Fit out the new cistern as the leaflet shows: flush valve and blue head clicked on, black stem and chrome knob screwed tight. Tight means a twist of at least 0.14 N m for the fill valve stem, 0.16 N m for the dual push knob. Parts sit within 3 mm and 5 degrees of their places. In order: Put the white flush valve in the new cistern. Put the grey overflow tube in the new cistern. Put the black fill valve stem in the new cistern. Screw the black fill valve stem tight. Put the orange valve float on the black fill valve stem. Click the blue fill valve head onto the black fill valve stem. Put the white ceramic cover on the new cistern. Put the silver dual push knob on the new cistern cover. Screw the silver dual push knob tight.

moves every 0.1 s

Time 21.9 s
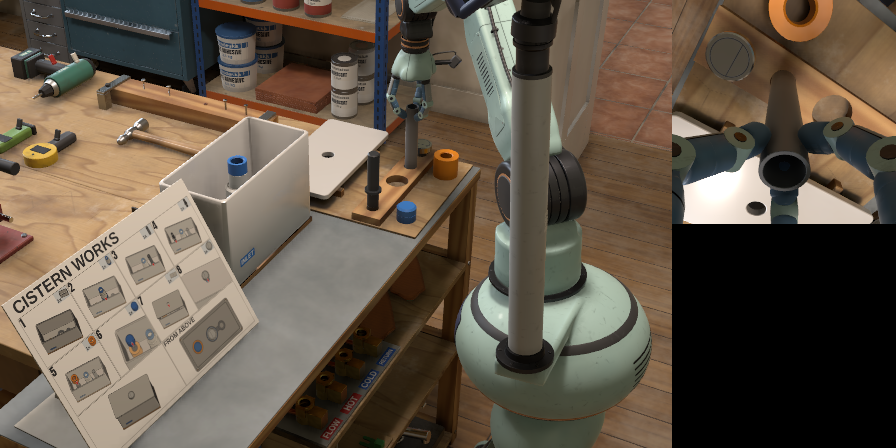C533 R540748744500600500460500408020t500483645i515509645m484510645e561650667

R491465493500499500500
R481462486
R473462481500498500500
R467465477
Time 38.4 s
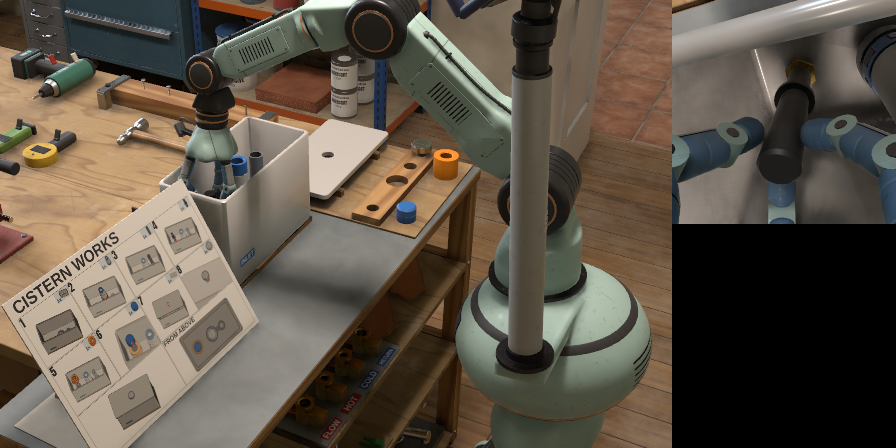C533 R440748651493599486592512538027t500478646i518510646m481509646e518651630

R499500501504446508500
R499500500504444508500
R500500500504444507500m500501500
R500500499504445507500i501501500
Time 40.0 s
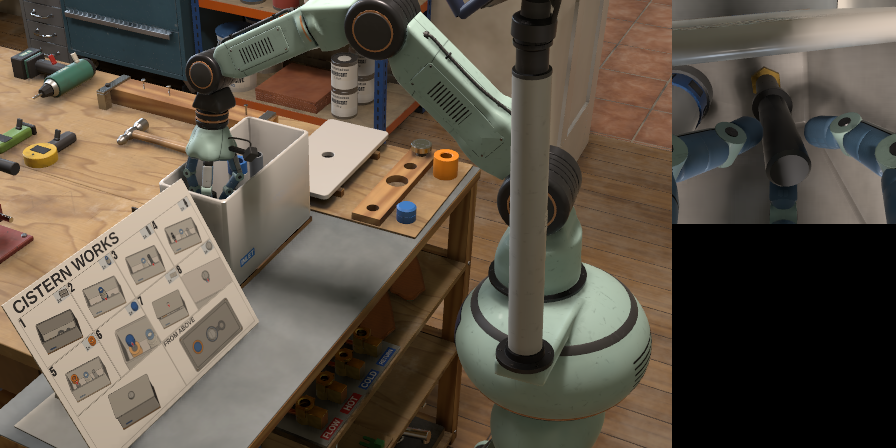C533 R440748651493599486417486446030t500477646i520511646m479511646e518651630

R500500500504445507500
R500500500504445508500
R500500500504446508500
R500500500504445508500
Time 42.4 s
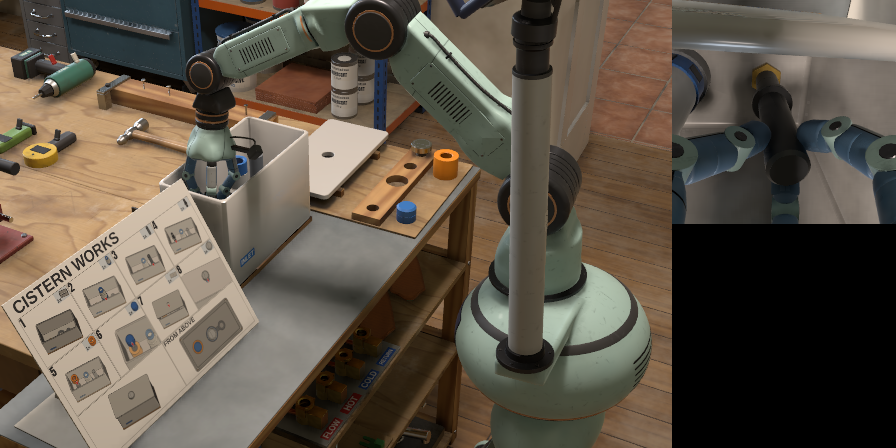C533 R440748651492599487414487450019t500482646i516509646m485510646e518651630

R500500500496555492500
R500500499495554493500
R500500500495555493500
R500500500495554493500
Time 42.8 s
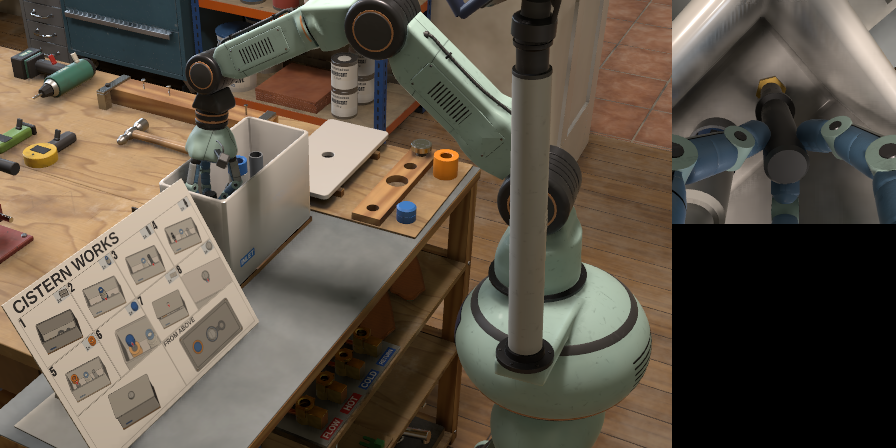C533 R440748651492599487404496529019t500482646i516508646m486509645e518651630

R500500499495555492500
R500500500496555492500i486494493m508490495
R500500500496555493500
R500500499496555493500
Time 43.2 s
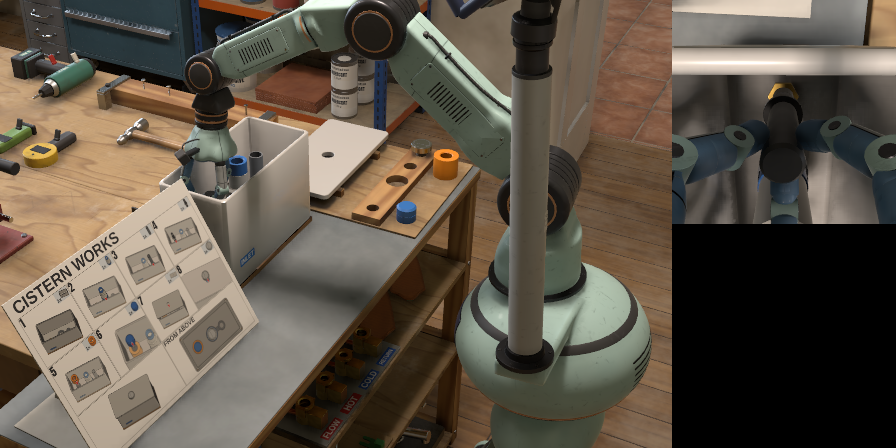C533 R439748651492599487456508589019t500481647i515508646m485509645e518652630

R500500500495555493500
R500501500495555493500
R500501499496554493500
R500500499496555493500
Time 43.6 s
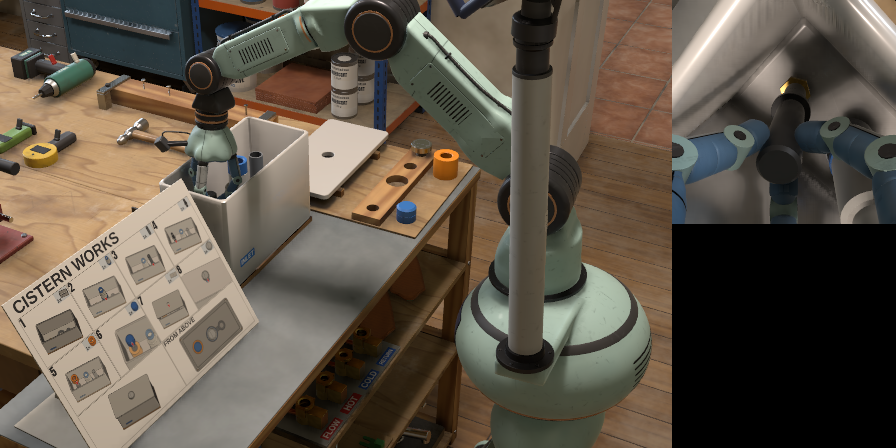C533 R439748651492599487536515592019t500481647i515508645m484509645e518652630

R500500499495555493500
R500501499495555493500
R500501499496554493500
R500501499496555492500t500512494i489495495
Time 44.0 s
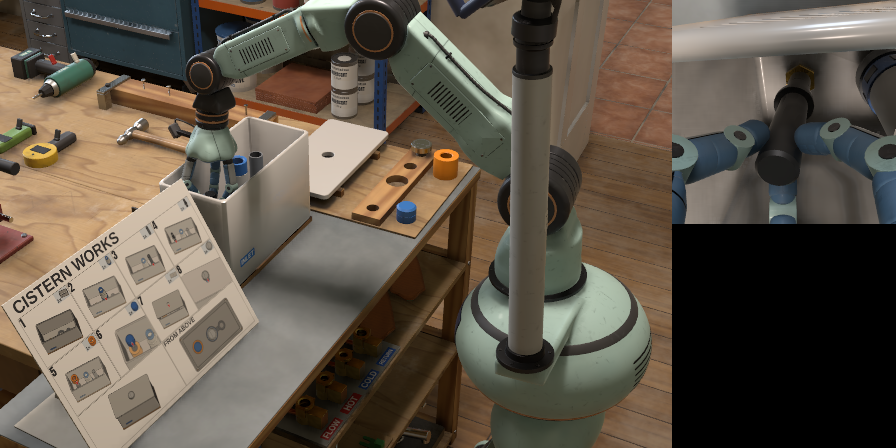C533 R440748651492599487593512535019t500481647i514508645m484509646e518651630

R500501499495554493500
R500501499496551493500t500509496i492496497m508492496
R500500499497532495500t500503499i497498499m503497499
R500500499499508499500t500498500i501500500m500500499
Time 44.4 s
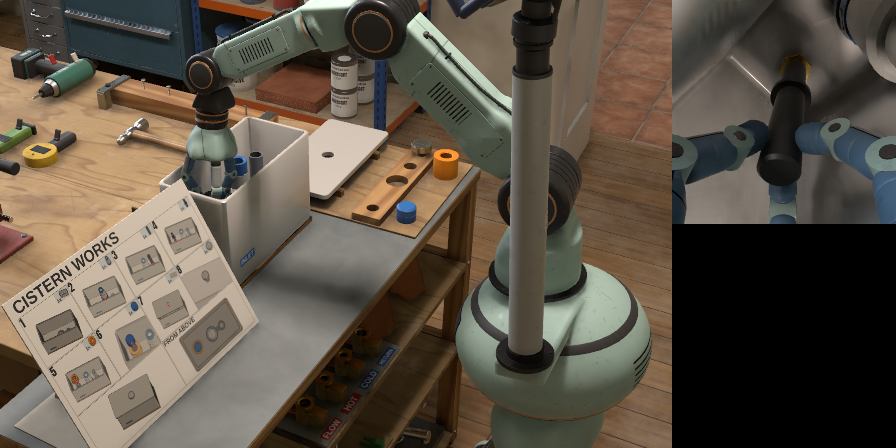C533 R440748651493599486597504477020t500481647i514508645m483509647e518652630

R500501499501480503500t500496500i503501500m498501499
R499501499503457506500m498501499
R499501499504447507500
R500500500504446507500
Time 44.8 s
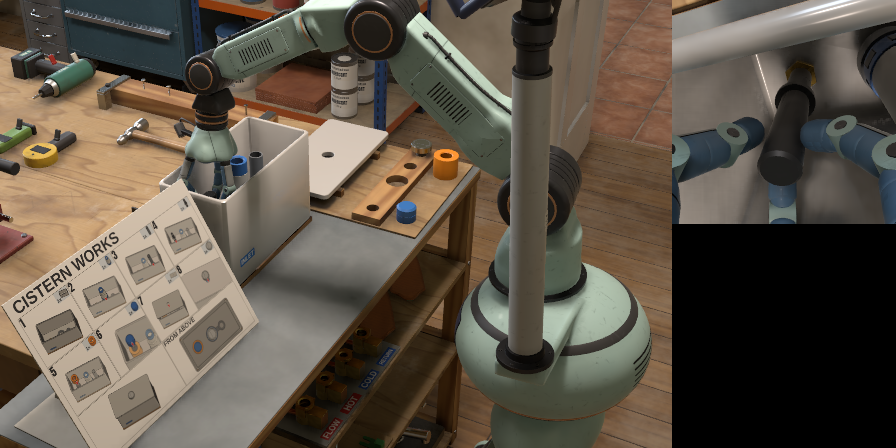C533 R440748651493599487592512538027t500478646i517510645m481510646e518652630

R500500500504446507500
R500500500504445508500
R500500500503445508500
R500500498504445507500
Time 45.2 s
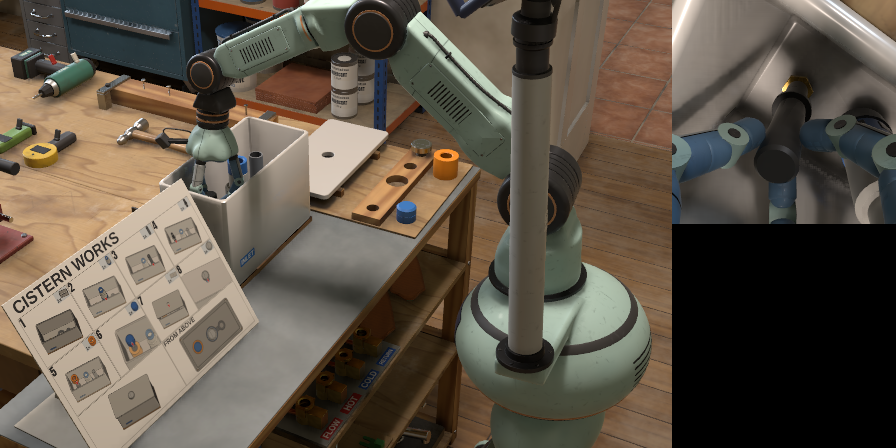C533 R440748651492599486533516593026t500478646i517510645m481510646e518652630

R500500498505446507500
R500500499504445507500t500499500
R500500500504445507500
R500500501504446507500i499500500
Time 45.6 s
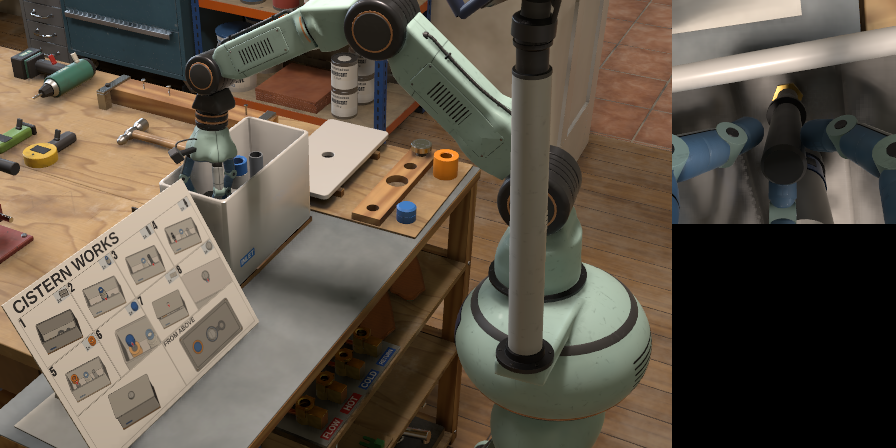C533 R440748651492599486453508588027t500477646i517510645m481510646e518652630

R500500500504445508500
R500500500504445507500
R500500500504445507500
R500500500504446507500
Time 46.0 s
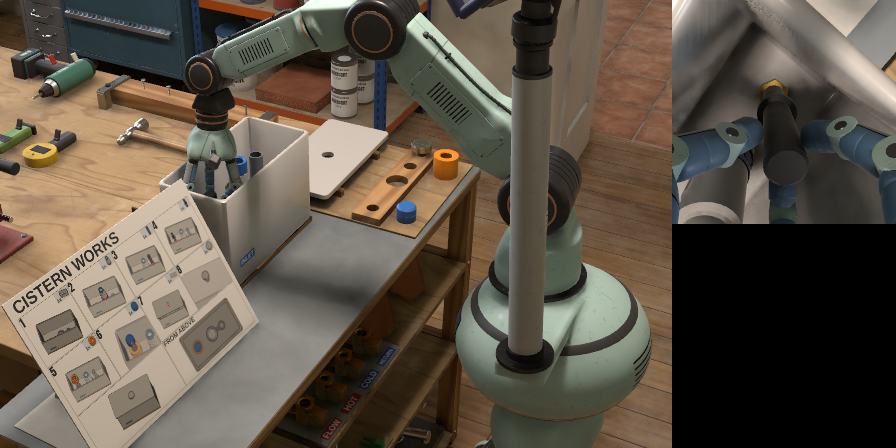C533 R440748651492599486403496525027t500477646i517510645m481510646e518652630

R500500500504446507500
R500500500504446507500
R500500499504446507500i501498499
R500500499504445507500
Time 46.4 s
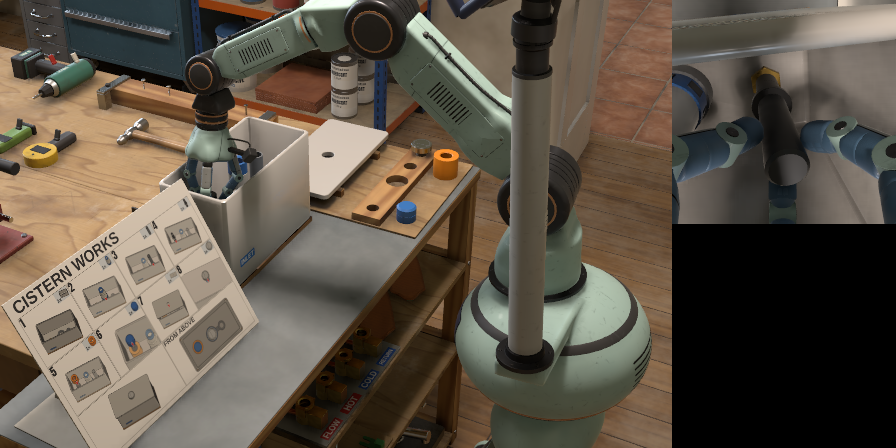C533 R440748651493599486416486447027t500477646i517510645m481510646e518652630

R500500500504445507500
R500500500504445507500
R500500500504445508500
R500500500504446508500
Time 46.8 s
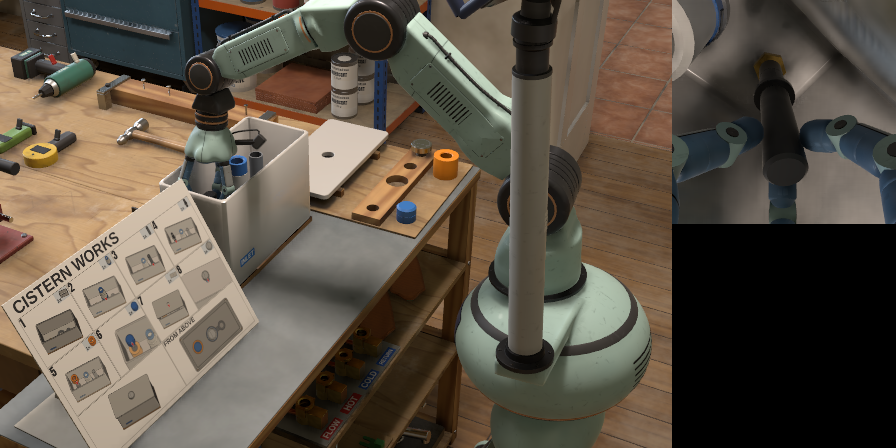C533 R440748651492599486484485402027t500477646i517510645m481510646e518652630

R500500500504446507500
R500500500504445507500t500505500i499500502m503499501
R500500500504445507500
R500500500504450507500m504499500
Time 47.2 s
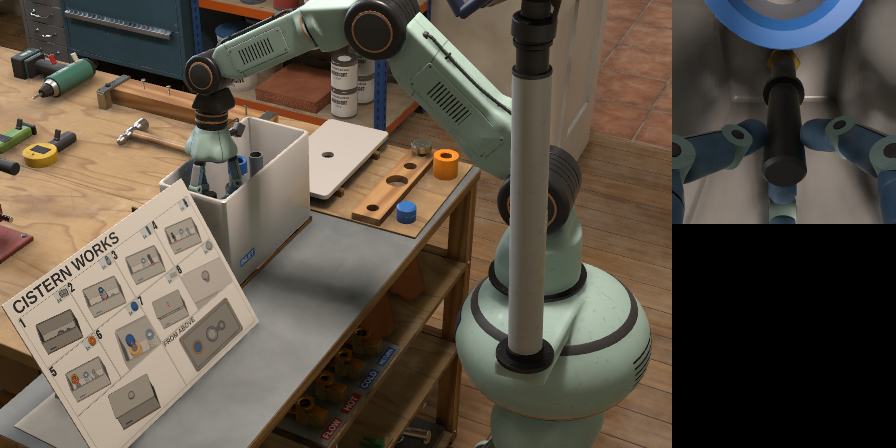C533 R440748651493599486561494421023t500481647i517510647m482509647e518652630

R500500500502467505500t500499500i496498500m505498500
Rt500501500i499499500m501500500
Rt500505498i494496497m506498497
Rt500510496i490493494m511495494
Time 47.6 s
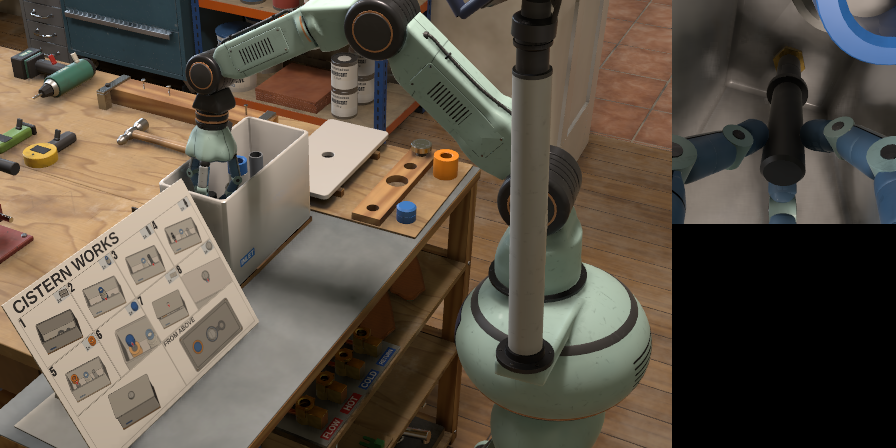C533 R440748651492599486575496434021t500481647i516510647m484508647e518652630

R500500500500504499500t500512495i486491492m515493492
R500500500499523497500i487491493m514493493
R500500500497543494500
R500499500496553493500
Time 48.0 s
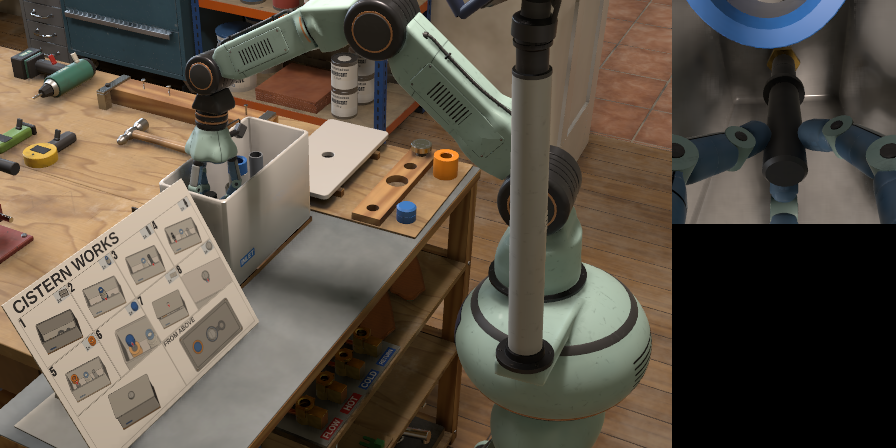C533 R439748651492599486540491409020t500482646i516509647m485509646e518652630

R500500500496554493500m512492493
R501500499496555492500
R501500499496554492500i485493492
R500500499495555492500
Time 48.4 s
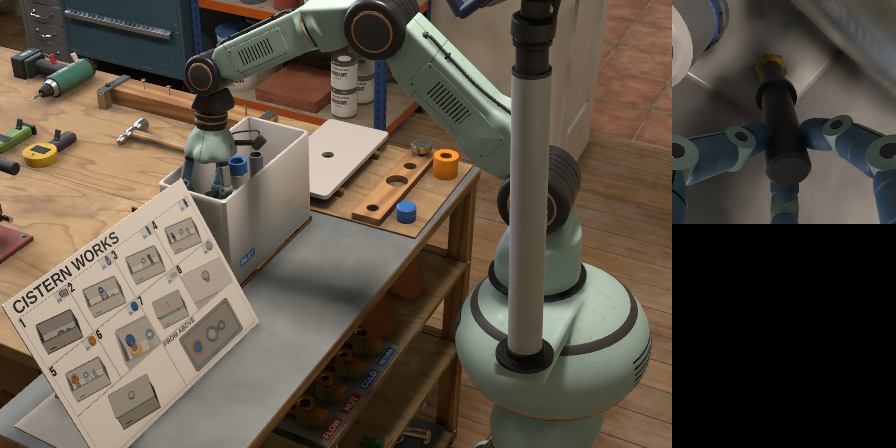C533 R439748651493599487460485410019t500483646i517509647m486509646e518652630

R500500499495555493500
R500500499496555493500
R500500499496555493500
R500500499495555493500m510491494
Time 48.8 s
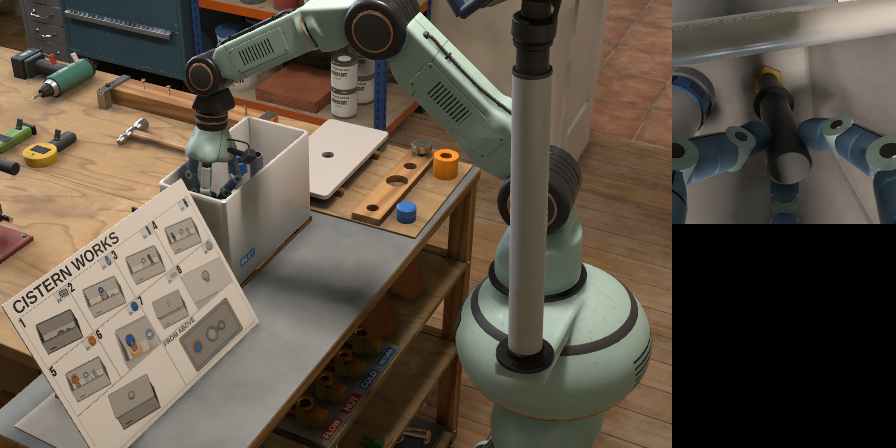C533 R439748651492599487406488468019t500482646i517509647m486509645e518652629

R500500499495555493500
R500500499495555492500
R500500499495555493500
R499500499495555493500
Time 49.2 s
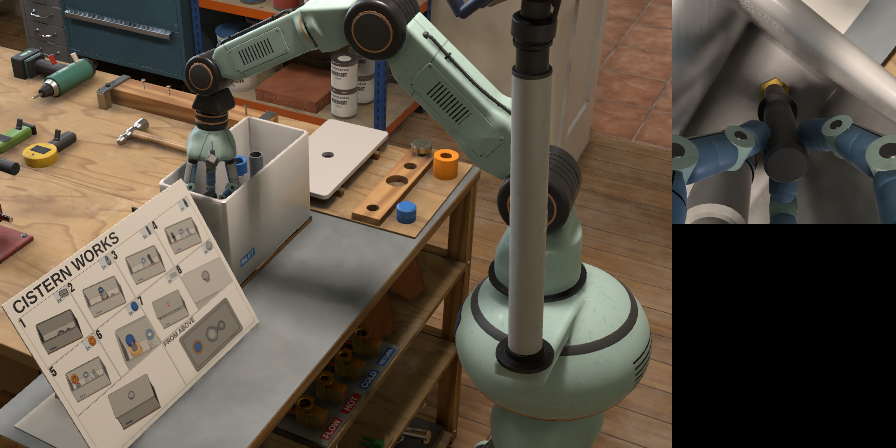C533 R440748651492599487412500548019t500482647i517508647m486508645e518652630

R500500499495555493500i484494492m509493496
R500500499496555493500
R499500499496554493500
R499500499495555493500
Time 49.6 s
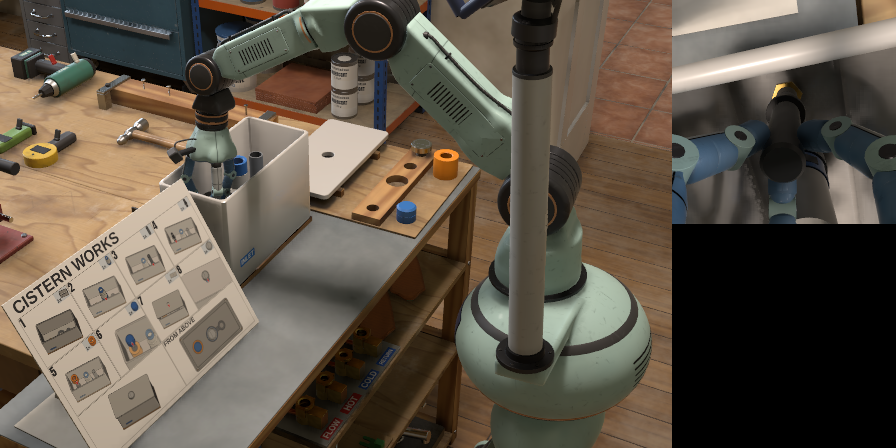C533 R440748651492599487476511596019t500482647i515509646m484508646e518652630

R500500500495555493500
R500500500496555493500
R500500500496555493500t500511494i487494493m511493495
R500500500495554493500
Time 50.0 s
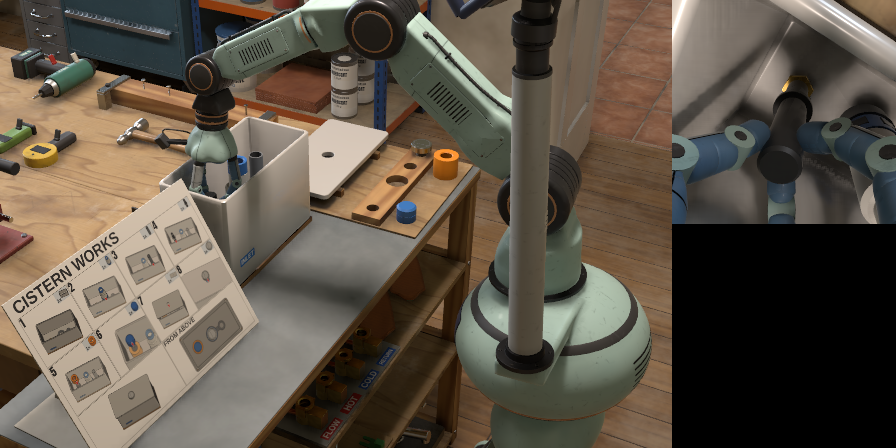C533 R440748651492599487555515582019t500482647i515509646m484507646e518652630

R500500500495555493500
R500500499496555493500
R500500499496554493500
R500500499496555492500i489494494m513493493
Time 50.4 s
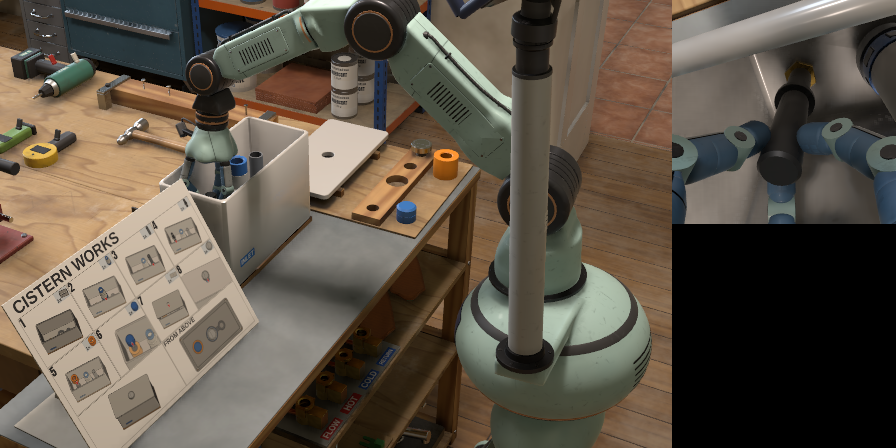C533 R440748651492599487599510514019t500482646i514509645m483508647e518652630

R500500499496552493500t500508496i491495496m510494495
R500500499497532496500t500503499i497498499m504498498
R500500500499509499500t500498500i501500500m499500500
R500500500501481503500t500496500i502502500m497501500
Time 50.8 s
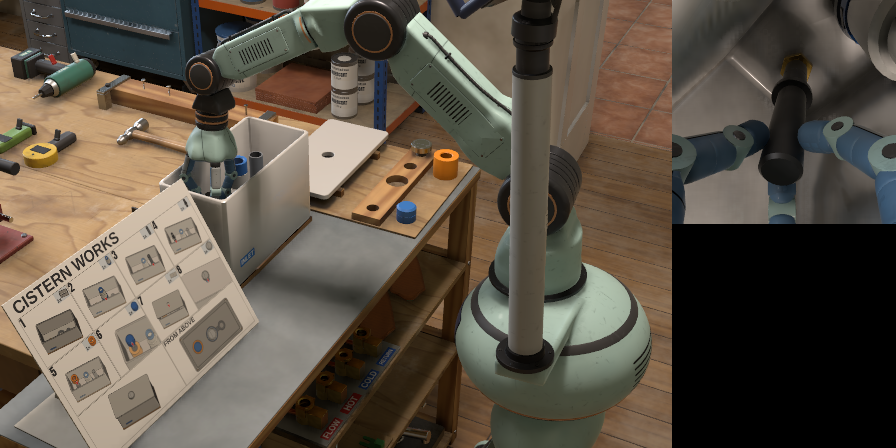C533 R440748651492599487598505481022t500481646i516510645m482508647e518652630

R500501500503460505500i502502500m497501500
R500500500503451506500
R500500500503449507500
R500500500503449507500
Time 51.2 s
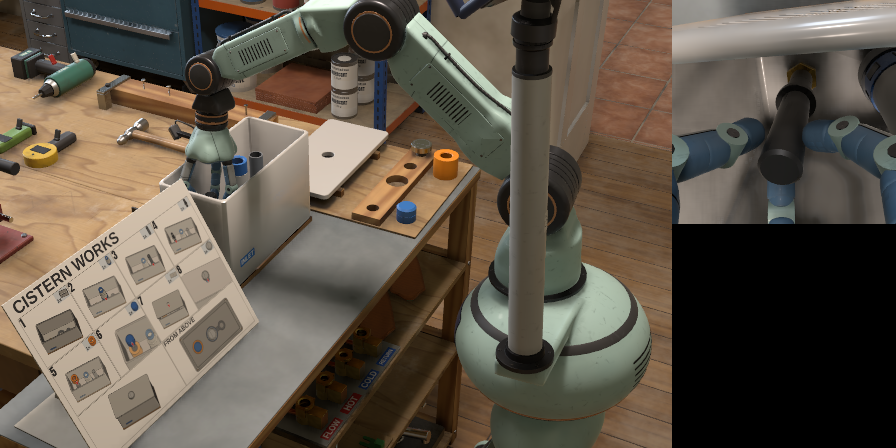C533 R440748651493599486585513550027t500478646i518511646m480509647e518652630

R500500500504450507500
R499500500504450507500i501500501m499502500
R499500499503449507500t500498501
R500500498504449507500
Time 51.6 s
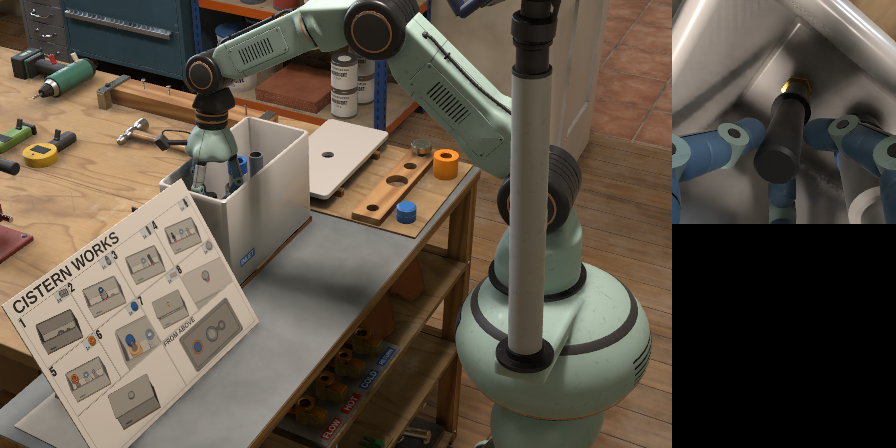C533 R439749651492599485526516595029t500478646i519511646m479511647e518652630

R500500498505449507500
R500500499504449507500
R500500500503450506500i501500500m501500500
R500500501504450506500
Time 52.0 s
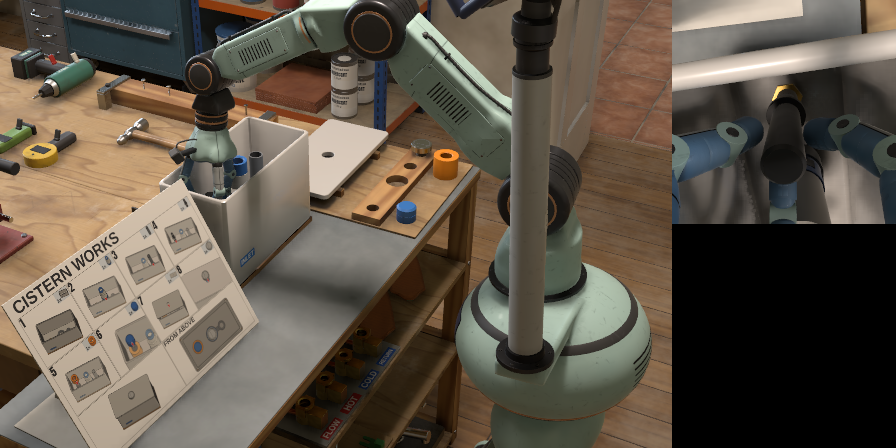C533 R440748651493599486452509587030t500477647i519511646m479511647e518652630

R500500500504450507500
R500500500503450507500i501500500
R500500500503449507500
R500500500504450507500
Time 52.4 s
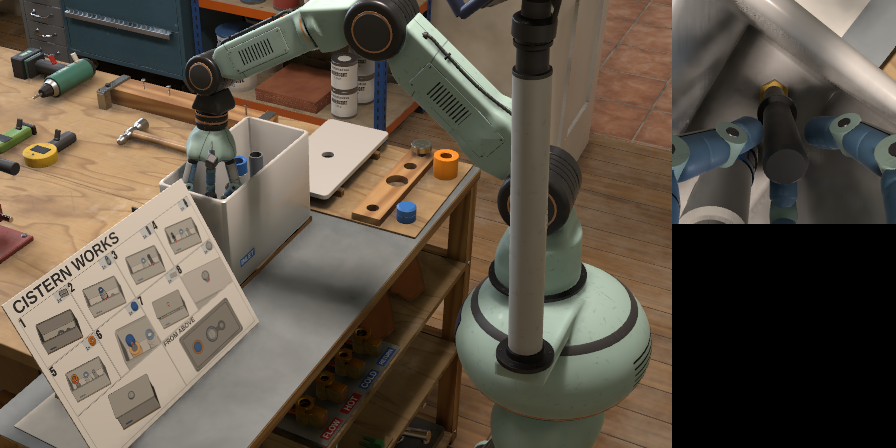C533 R439748651492599486405497531030t500477647i520511647m480511647e518652630

R500500500504450507500t500505500i496498500m505498500
R500500500504449506500
R500500499504453506500t500506500i496497500m505497500
R500500499502470504500t500501500i496497500m505497500
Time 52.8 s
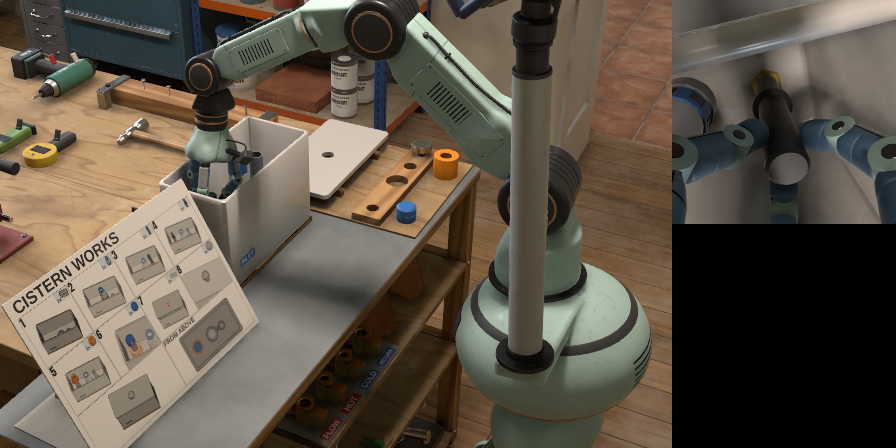C533 R440748651492599487408488462022t500481647i516510647m483509648e518652630

R500500500t500502499i499499499m503499499
Rt500507497i494496497m509497496
Rt500511495i489493494m513494493
R500500500500503500500t500515493i484490491m518491490
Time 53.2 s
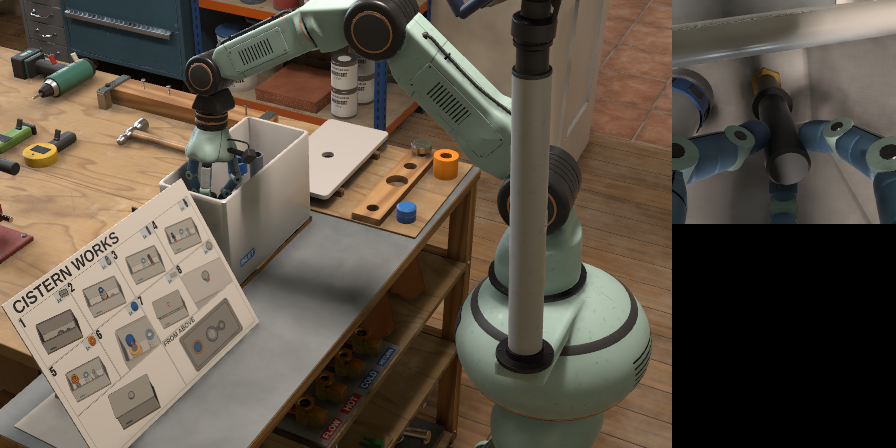C533 R440749651493599486409487459020t500482647i516510647m485508647e518652630

R500500500499520497500t500518491i479487487m523488486
R500500500497539495500t500518491i478486486m523488485
R500500500496548494500
R500499499496549493500m521487486
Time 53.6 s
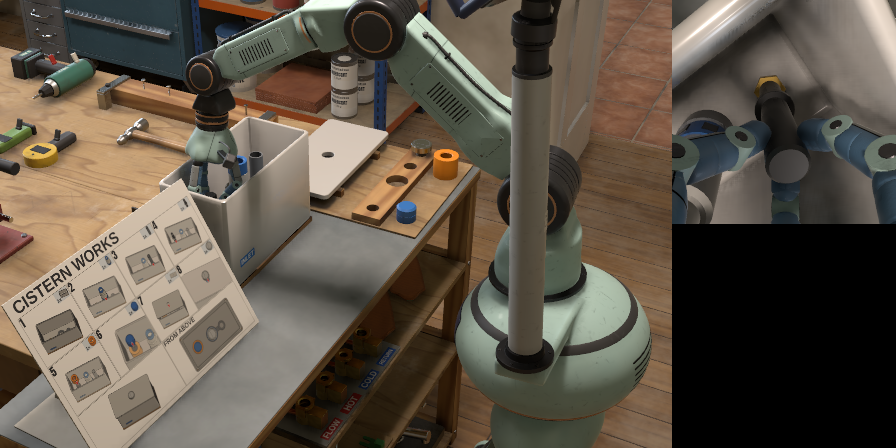C533 R440749651492599486401494515019t500482646i516508646m487509646e518652630

R500499499496549493500i477488485
R500499499497550493500
R500499499497549493500
R500499499496549494500t500519490i477489486m519487487
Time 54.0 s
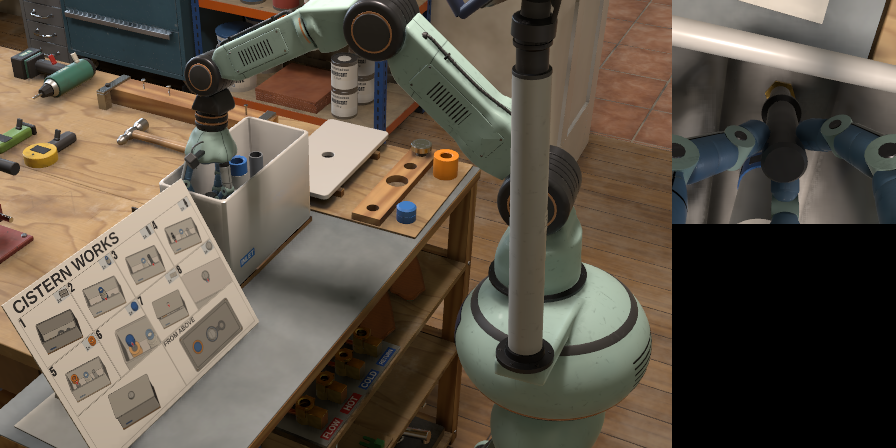C533 R440749651493599487437506577018t500482647i516508646m487509646e518652630

R500499499496549494500
R500499499496550493500
R500499499496550493500
R500499499496550494500
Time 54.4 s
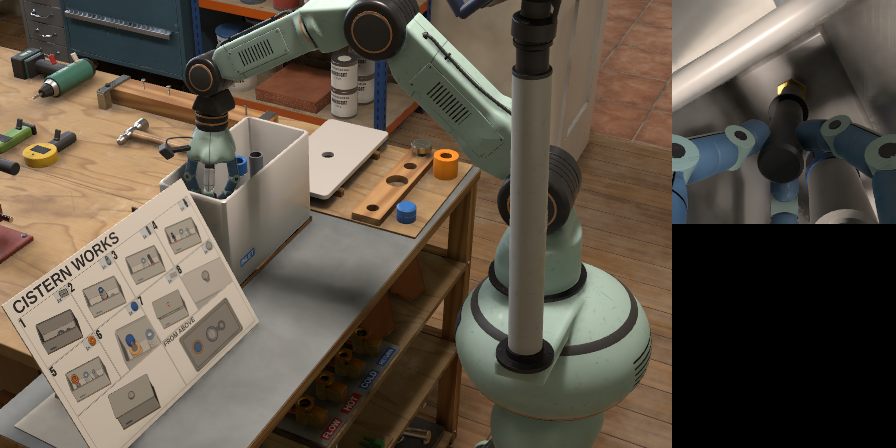C533 R440749651493599487507513599018t500482647i515508645m486508646e518652630

R500499499496550494500i478490488m519487488
R500499499495547494500
R499499499496536495500
R500499499497524497500
